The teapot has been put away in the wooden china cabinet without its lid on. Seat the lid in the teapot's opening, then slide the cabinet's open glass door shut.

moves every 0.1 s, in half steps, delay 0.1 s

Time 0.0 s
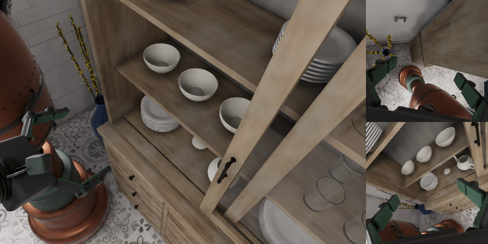C553 R458613321542553574564541435138e390651248 L396574508543589486537468413138e380530431

hold
R500504500e492498494 L500504500e506506502
R500516500e481500487 L500516500e518522503
R500534500e471510480 L500534500e528542506
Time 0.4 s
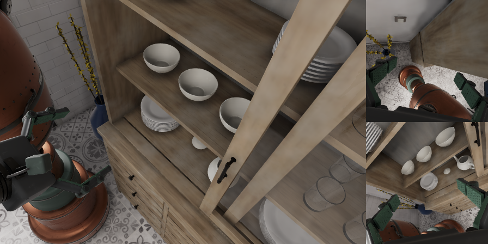C553 R458614321542553574564541435138e389651247 L396575508543589486537468413138e381531431

R500554500e465524478 L500554500e535558508
R500566502e463534480 L500566500e535566508
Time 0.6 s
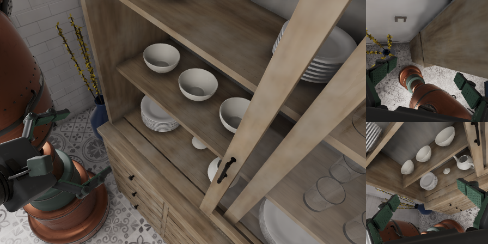C553 R458616321542553574564541435138e388651246 L396576508543589486537468413138e382533431

R500566502e469538484 L500566502e528566506
R500564500e475540485 L500564502e524566507
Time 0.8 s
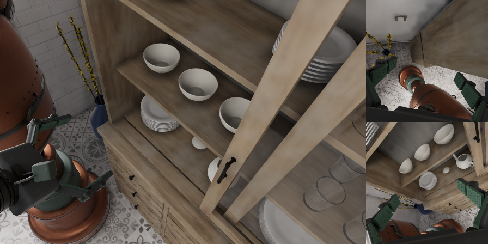C553 R458620321542553574564541435138e385654245 L396581508543589486537468413138e385538431

R500560500e481542489 L500560502e520566507
R500558500e483542489 L500558500e520566505
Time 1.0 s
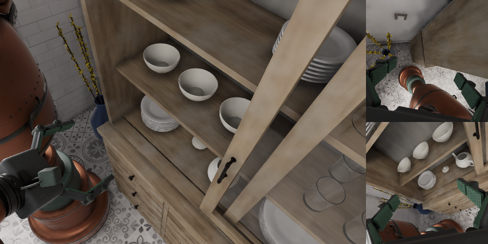C553 R458627321542553574564541435138e382659243 L396588508543589486537468413138e388545432

R500556500e485540489 L500556500e518564505
R500556500e483538489 L500554500e520564507
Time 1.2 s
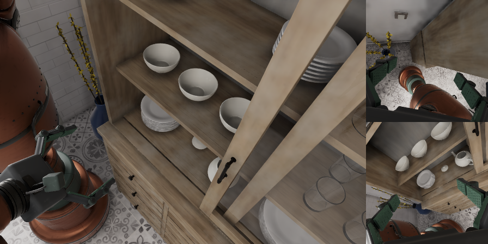C553 R458631321542553574564541435138e381662242 L396592508543589486537468413138e389550432

R498546500e485532489 L498548500e519562509
R498530502e487518491 L498532502e517550509
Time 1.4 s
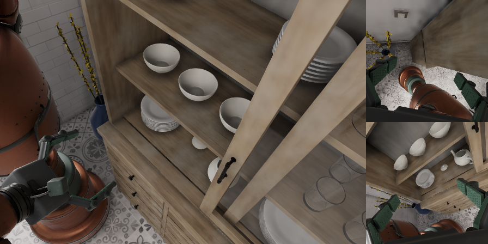C553 R458635321542553574564541435138e380663242 L396595508543589486537468413138e390553433

Re490506493
hold
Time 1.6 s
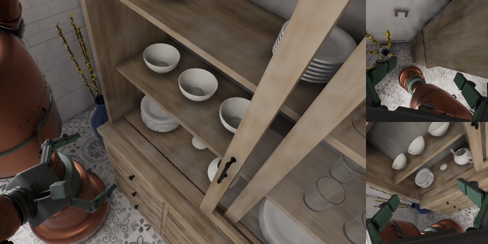C553 R458638321542553574564541435138e379665241 L396599508543589486537468413138e391557433

hold
L498502500
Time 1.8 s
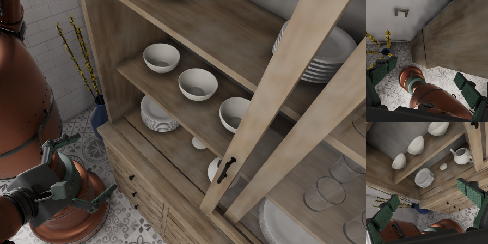C553 R458638321542553574564541435138e378665240 L396599508543589486537468413138e392559434

hold
hold
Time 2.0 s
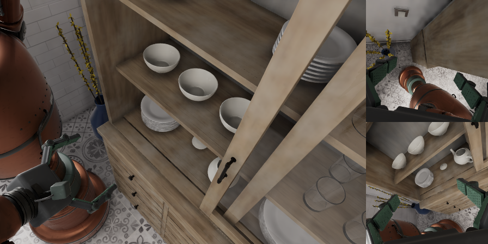C553 R458638321542553574564541435138e378665240 L396599508543589486537468413138e392559434

R507520518500500496491
R516540535502500492478
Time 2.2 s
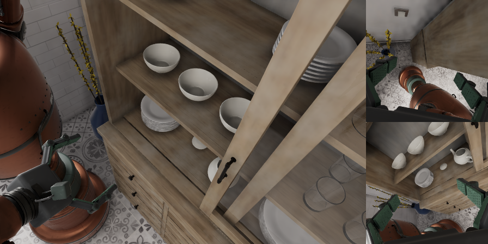C553 R458638321542553574564541435138e378665240 L396599508543589486537468413138e392559434

R525566559501498488500
R536580576501498484470
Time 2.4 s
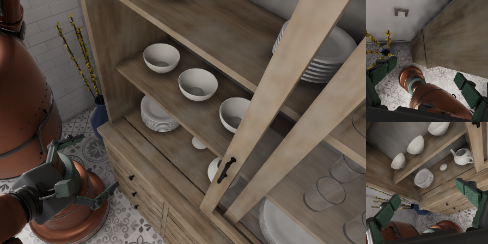C553 R459642324543552574565540435130e378667241 L396599508543589486537468413138e392559434

R541592586501498482500
R545598592501500480475
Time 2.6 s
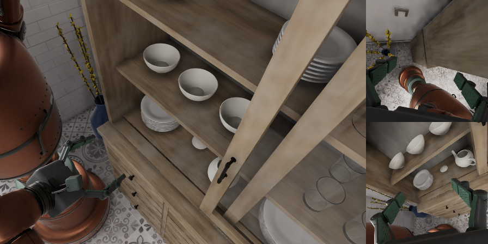C553 R462648329544550574567537435113e379671242 L396599508543589486537468413138e392559434

R547602592501500480500
R549602593501500480482
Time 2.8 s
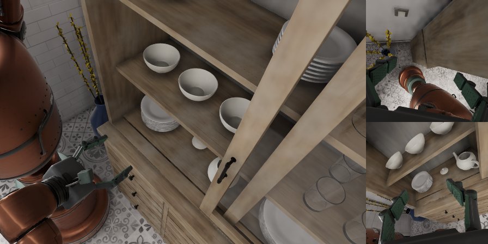C553 R466656336547548574569534435095e381676244 L396599508543589486537468413138e392559434

R551602591501502480500
R553602591501502482483
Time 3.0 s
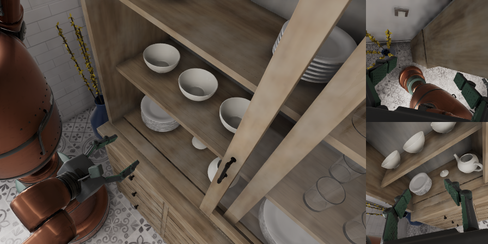C553 R470664343549545575570530436086e383682246 L396599508543589486537468413138e392559434

R553602591499504482500e533578550
R557602589499504482489
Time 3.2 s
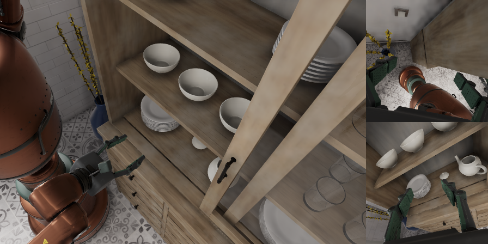C553 R474672350552542574571527435072e385687249 L396599508543589486537468413138e392559434

R559602589499504482500
R563602587499506484489
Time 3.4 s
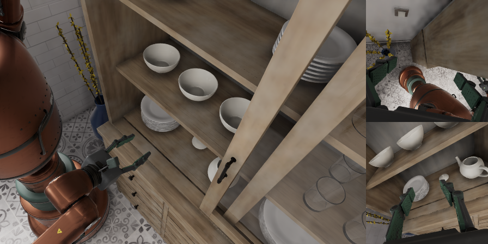C553 R480681359555540574572523434065e389696256 L396599508543589486537468413138e392559434

R565602586497508484500
R565602584497508486491
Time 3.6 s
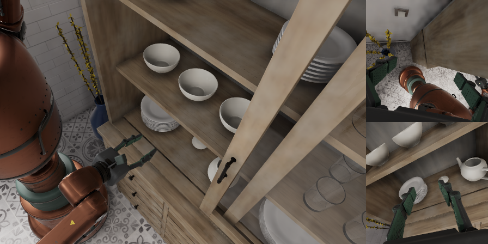C553 R483687364557538573572520433058e391699258 L396599508543589486537468413138e392559434

R567602584495510486500
R569602582495510486495
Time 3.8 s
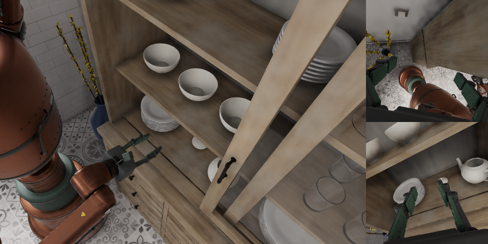C553 R488695370560536572571517432052e393705264 L396599508543589486537468413138e392559434

R573602580495512488500
R576602578495512488500
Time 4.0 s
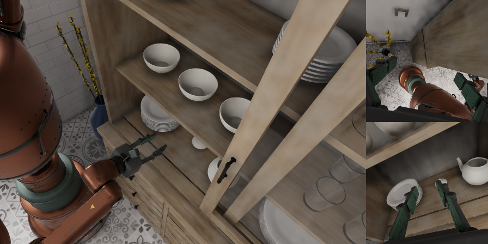C553 R495705378564534569570513429049e397712273 L396599508543589486537468413138e392559434

R578602576493514490500
R580602574493516490500
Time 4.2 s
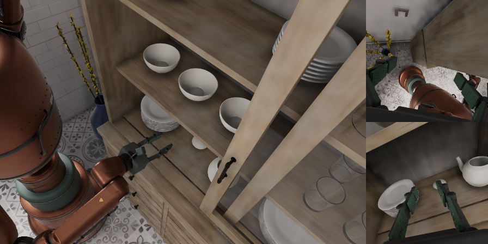C553 R500710383566534567568511428049e398714277 L396599508543589486537468413138e392559434

R582600574493516490500
R584600571494518492500
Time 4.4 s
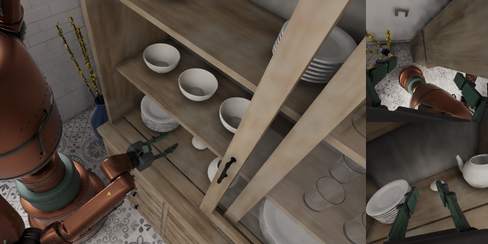C553 R506718388569533564566508425049e400718284 L396599508543589486537468413138e392559434

R586598567492518492500
R584594563492520494500
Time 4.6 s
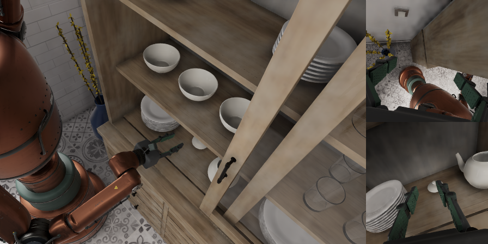C553 R512726394573532561563505422049e402722292 L396599508543589486537468413138e392559434

R575580554492518494500
R561566545494516496500
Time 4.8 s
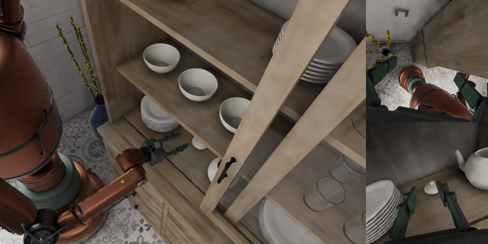C553 R519733399576532557559502419049e404724301 L396599508543589486537468413138e392559434

R542542528
hold
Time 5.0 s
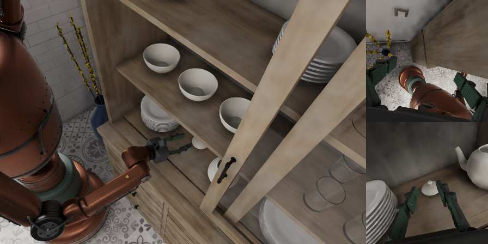C553 R524738403579532553555500417049e406726311 L396599508543589486537468413138e392559434

hold
hold
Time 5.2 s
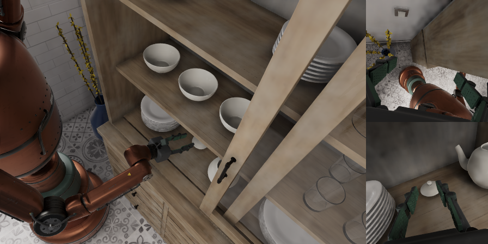C553 R525739404579532552555500416049e406727312 L396599508543589486537468413138e392559434

hold
R500502500
R502502502500500500497
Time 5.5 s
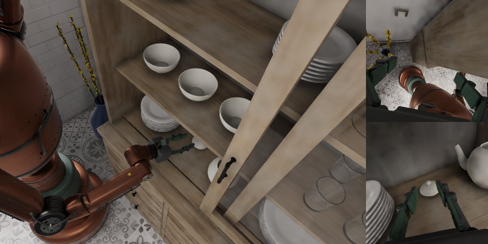C553 R525739403580532551554500416049e406727313 L396599508543589486537468413138e392559434

R515510509
R531518520500500500495
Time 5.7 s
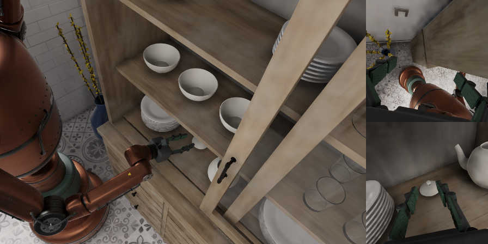C553 R526740403580532551554500416046e407727313 L396599508543589486537468413138e392559434

R550528531
R564534540500500500496
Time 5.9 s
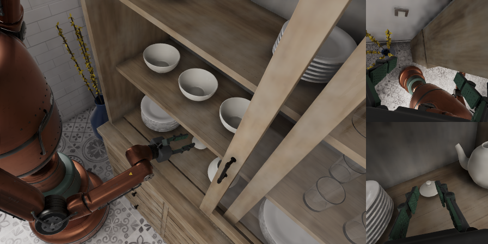C553 R527741404580532551554500416043e408726314 L396599508543589486537468413138e392559434

R566536540
R562536539500500500497
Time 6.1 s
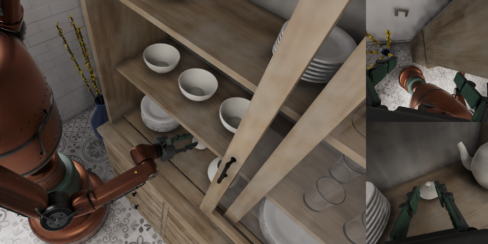C553 R532743407579532552554500416039e412723317 L396599508543589486537468413138e392559434

R552530533
R544524526
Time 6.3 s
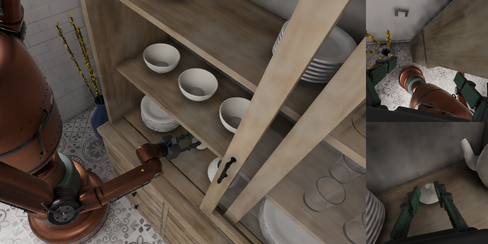C553 R538747412579532552555500416036e419718322 L396599508543589486537468413138e392559434

R529516516
hold
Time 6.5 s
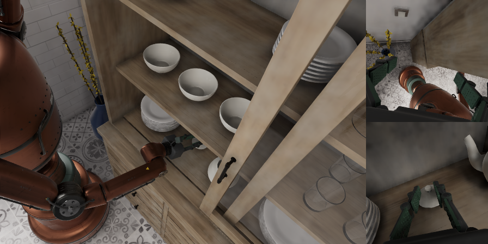C553 R541748413579532552555500416036e421716323 L396599508543589486537468413138e392559434

hold
R502500500500500500464
